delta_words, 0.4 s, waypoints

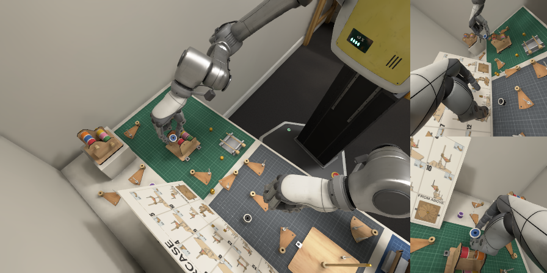R -129 608 349, 0 98 -20, -84 -10 -53, 10, tips 15 31 134, 17 67 135, 7 47 74, -11 44 66. L 159 564 130, -18 97 -16, 93 11 -35, 24, tips 14 -23 134, 16 -79 135, 7 -47 80, -11 -44 72. Base. Camera 737, -3 87 50, 100 4 0

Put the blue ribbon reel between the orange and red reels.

R right 4 away 6 tipaway 13 ccw 2 tipleft 11 close 10t500505499i501496500m500500500r500500499 L right 0t500500500i500500500m500500500r500500500 B500500500
